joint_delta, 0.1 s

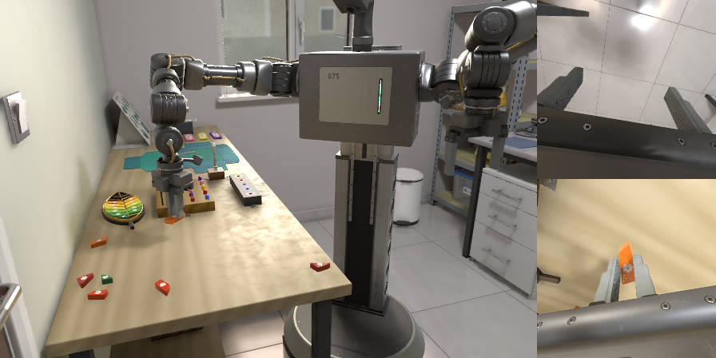R joints 101 46 -117 93 -71 7 145, 536 -385 73, 0 0 -100, 15 99 0, 19. L joints 140 49 -129 135 -69 23 -149, 384 330 237, 0 0 -100, -66 75 0, 110. Torso joints 701. Base. Camera 1340 286 515, -85 -41 -33, -42 91 -3

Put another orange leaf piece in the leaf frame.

R509570490469490505520481 L502499501499499503500500 T499 B500500500
